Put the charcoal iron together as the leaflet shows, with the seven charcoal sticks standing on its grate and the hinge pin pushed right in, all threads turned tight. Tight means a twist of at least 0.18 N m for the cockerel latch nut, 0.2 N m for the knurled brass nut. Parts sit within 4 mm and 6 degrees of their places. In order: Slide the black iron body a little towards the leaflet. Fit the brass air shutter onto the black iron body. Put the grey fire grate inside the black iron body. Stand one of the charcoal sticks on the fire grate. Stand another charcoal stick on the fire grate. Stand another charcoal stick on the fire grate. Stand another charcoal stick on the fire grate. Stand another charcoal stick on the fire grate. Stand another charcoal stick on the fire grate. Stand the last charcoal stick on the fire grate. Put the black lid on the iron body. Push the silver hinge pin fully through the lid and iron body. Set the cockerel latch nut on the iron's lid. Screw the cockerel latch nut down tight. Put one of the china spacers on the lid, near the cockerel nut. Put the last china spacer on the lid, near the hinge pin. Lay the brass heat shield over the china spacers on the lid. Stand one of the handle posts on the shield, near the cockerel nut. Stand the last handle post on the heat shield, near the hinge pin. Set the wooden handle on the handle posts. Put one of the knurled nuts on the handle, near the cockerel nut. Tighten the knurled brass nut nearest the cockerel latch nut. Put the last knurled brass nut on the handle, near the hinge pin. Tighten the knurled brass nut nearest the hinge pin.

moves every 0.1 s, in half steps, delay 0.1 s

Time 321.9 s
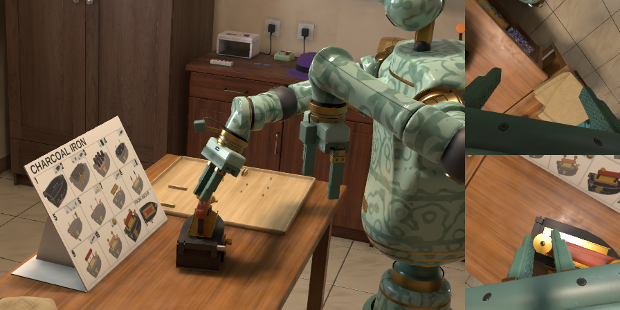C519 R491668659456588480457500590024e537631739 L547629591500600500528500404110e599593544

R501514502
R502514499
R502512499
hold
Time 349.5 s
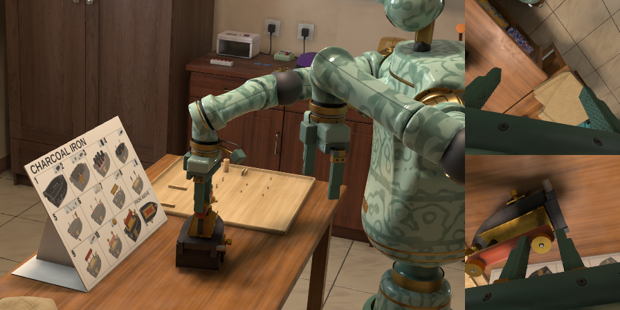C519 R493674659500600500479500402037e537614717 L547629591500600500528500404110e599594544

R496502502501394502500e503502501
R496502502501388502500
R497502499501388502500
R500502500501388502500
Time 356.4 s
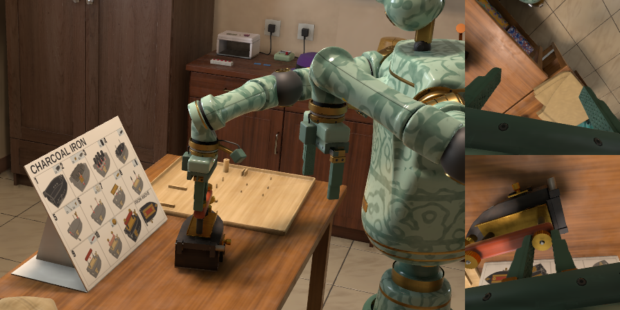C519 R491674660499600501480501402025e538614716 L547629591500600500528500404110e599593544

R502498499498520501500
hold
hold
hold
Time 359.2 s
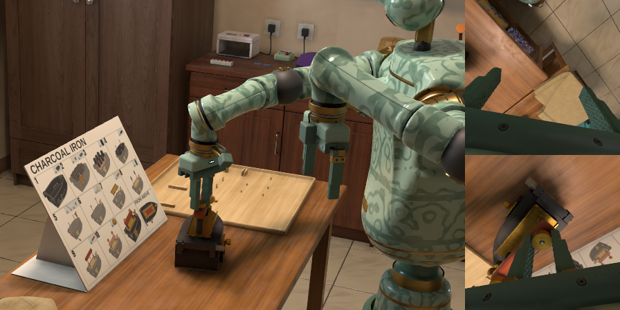C519 R491674660499600502432500426025e537613716 L547629591500600500528500404110e599593544

hold
hold
R501498497498502501513
hold
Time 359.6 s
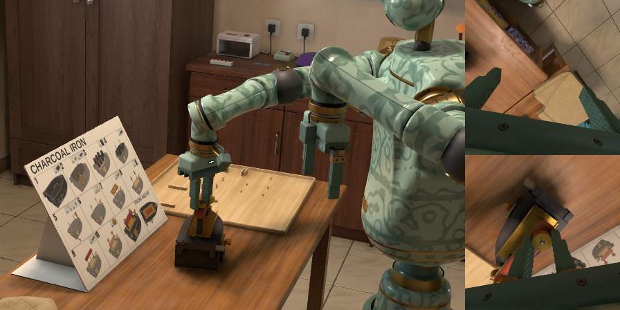C519 R491674660499600502430500429025e537613716 L547628591500600500528500404110e599593544

hold
hold
R501486502
R501464502
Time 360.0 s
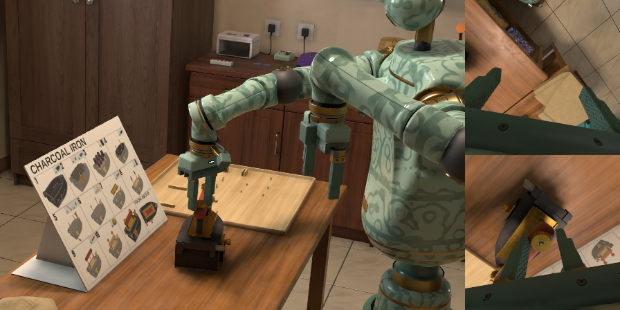C519 R492674660499600501429500429038e537613716 L547629591500600500528500404110e599593544

R506440517
R516422543e477452568
R526428576
R535456605
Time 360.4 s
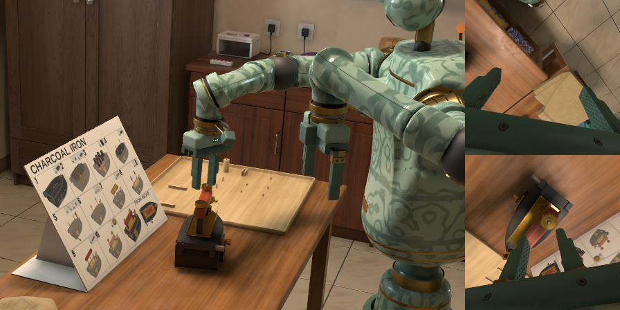C519 R493660666497600501430499429038e534607724 L547629591500600500528500404110e599593544

R540478621500500496500
R543486626
R543486626
R544486623
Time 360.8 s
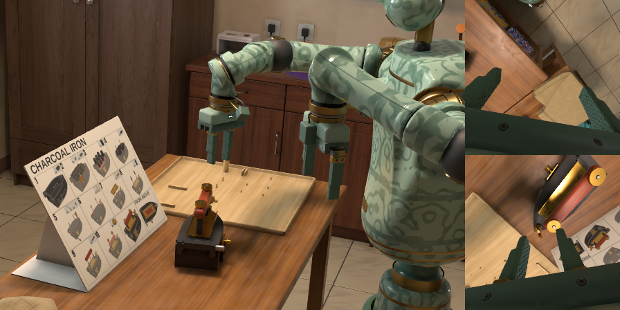C519 R501655691498600500430499429038e533602753 L547629591500600500528500404110e599593544

R544486625e544494619
R543486626e553498615
R542486624e561498608
R542488624
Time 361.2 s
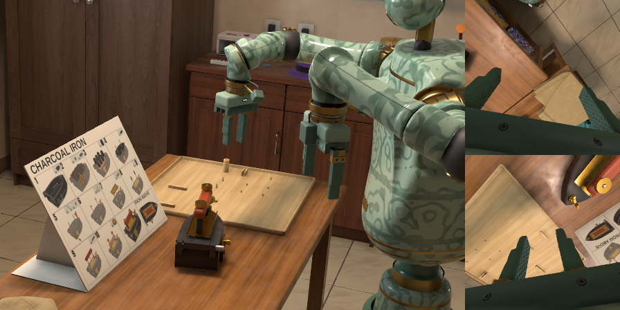C519 R510652717498600500430499429038e542600779 L547629591500600500528500404110e599593544

R540486625
R543484626501500497500
R543484626
R542486624
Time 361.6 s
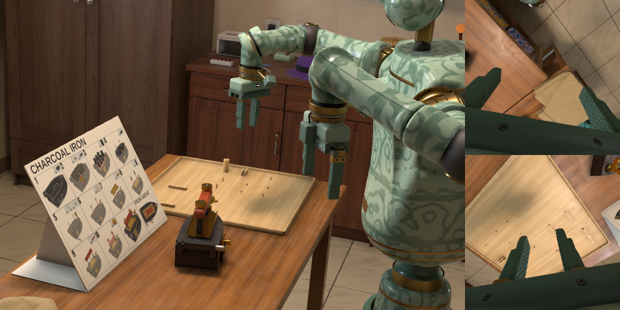C519 R518649744499600500429499429038e559600800 L547628591500600500528500404110e599593544

R538488621
R538488617
R532488600
R526492572
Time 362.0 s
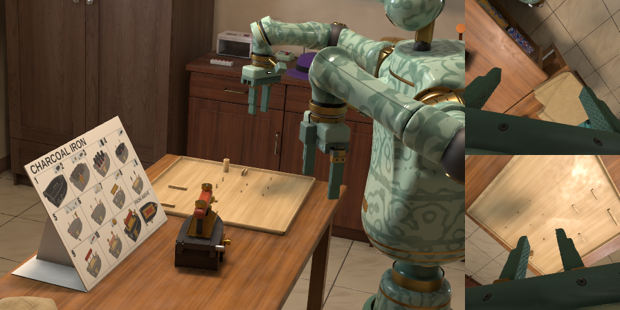C519 R526646769499600500429499429038e580600814 L547628591500600500528500404110e599593544

R514496544
hold
hold
hold
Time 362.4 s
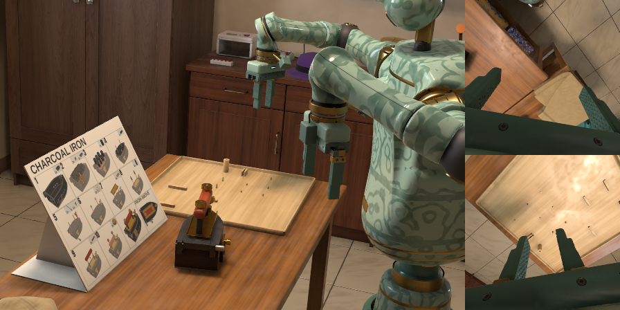C519 R528645776500600500430500429038e589601817 L547628591500600500528500404110e599593544

hold
hold
hold
hold
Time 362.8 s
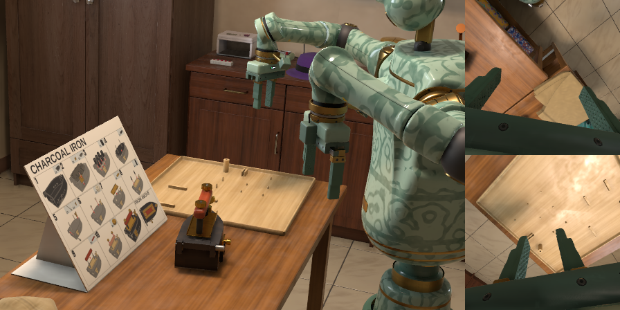C519 R528645776500600500430500429038e588601817 L547628591500600500528500404110e599593544

hold
hold
hold
hold
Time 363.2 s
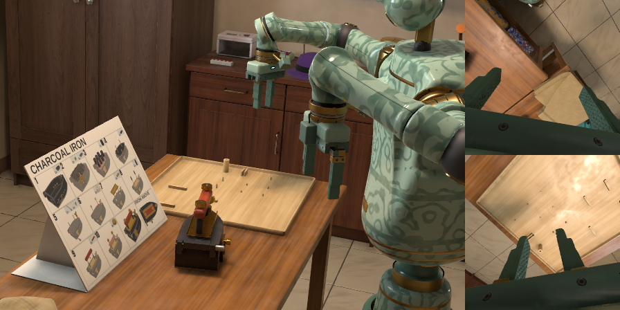C519 R528645776500600500430500429038e588601817 L547628591500600500528500404110e599593544

done
